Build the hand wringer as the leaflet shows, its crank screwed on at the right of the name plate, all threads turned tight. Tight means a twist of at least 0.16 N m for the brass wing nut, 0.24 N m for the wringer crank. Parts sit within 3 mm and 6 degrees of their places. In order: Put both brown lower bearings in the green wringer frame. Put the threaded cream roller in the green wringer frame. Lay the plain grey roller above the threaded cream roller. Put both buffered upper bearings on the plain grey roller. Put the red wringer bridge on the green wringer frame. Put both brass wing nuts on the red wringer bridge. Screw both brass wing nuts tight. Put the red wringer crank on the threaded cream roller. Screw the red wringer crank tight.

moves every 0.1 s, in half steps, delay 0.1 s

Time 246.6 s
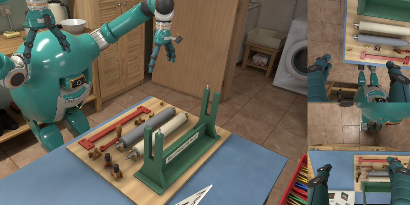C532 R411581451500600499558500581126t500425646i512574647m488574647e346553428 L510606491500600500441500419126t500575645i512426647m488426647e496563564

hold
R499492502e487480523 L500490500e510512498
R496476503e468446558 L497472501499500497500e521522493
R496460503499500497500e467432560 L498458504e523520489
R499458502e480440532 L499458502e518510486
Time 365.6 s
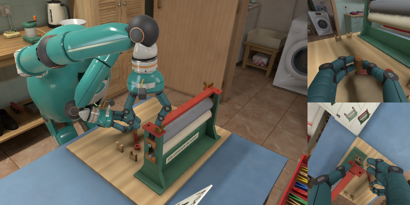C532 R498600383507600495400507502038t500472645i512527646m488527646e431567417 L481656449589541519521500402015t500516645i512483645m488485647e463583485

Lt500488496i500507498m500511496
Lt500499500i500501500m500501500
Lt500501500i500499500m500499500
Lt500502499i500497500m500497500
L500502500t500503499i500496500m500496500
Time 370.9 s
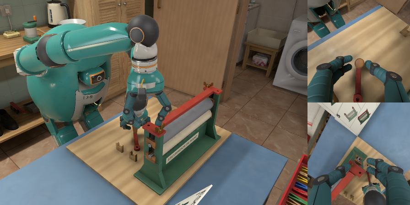C532 R498600383507600495400507502038t500472645i512527646m488527646e431567417 L484654449492583555599500514028t500523646i512478647m488477647e486591490

Lt500494500i500505500m500505500
Lt500494500i500505500m500505500
Lt500499500i500505500m500505500
Lt500494498i500504499m500504499
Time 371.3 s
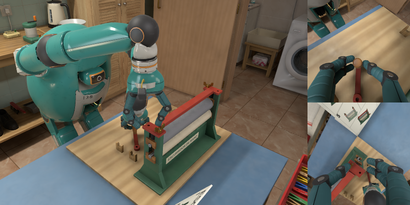C532 R498600383507600495400507502038t500472645i512527646m488527646e431567417 L484654449492583555599500514017t500517646i512483647m488482647e486591490

Lt500485493i500510496m500510496
Lt500476488i500516493m500516493
Lt500475487i500517492m500518492
Lt500475487i500518492m500519492
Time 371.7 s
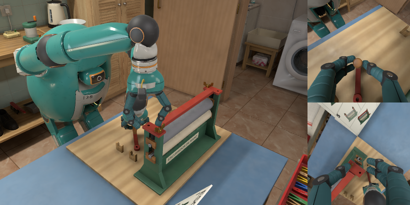C532 R498600383507600495400507502038t500472645i512527646m488527646e431567417 L484654449492583555599500514014t500516645i512484646m488484646e486591490

hold
Lt500476488
hold
L500498500
L500496500
R500498500 L500488500
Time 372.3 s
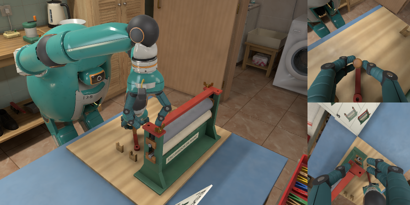C532 R498600383507600495400507502038t500472645i512527646m488527646e431567417 L484654449492583555599500514013t500515645i512485646m488484646e486591490

R500496500500502500500 L500478500
R500492504500508500500t500491500i500509500m500509500 L505472503497502501500
R503490512502518501500t500486500i500514500m500514500 L514468507494504504500
R508490526503528499500 L529466514488506507500
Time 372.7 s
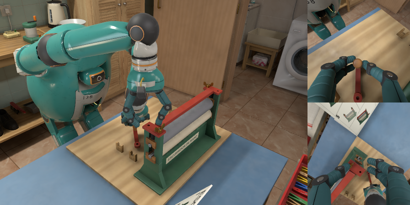C532 R498598384507600495400507506045t500468645i512530647m488530646e432566417 L485649449492584554599501513013t500515645i512485646m488484646e487589491

R511496541503538499500 L542468523481510513500
R514502558503548499500 L559474530473514516500
R517512575505558498500 L572484539464518518500
R522524588505564498500e494492499 L582490542459522520500
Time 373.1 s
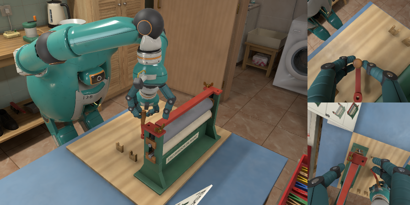C532 R501598394506600495407507536065t500458645i512540646m488540646e431565418 L495644454488591541599511504013t500515645i512485646m488484646e501577501

R524534598506566501500e501494507 L587496544457524519500e589476619
R524540603506566501500e508496511 L591500546456524517500
R526538603505566498500 L593496547453524515500
R526542603504568500500 L591500546454526513500
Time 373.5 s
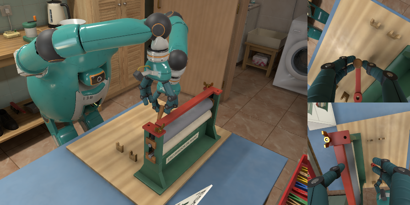C532 R506605415504600497435505576065t500458645i512540646m488540646e431563418 L514643463481597512596521481013t500515645i512485646m488484646e521572526

R524542603504568500500 L591502546454526509500
R526540603504568500500 L591500546453524506500
R525540601504568500500 L591500546452524503500
R526540603504568500500 L592502544450524503500
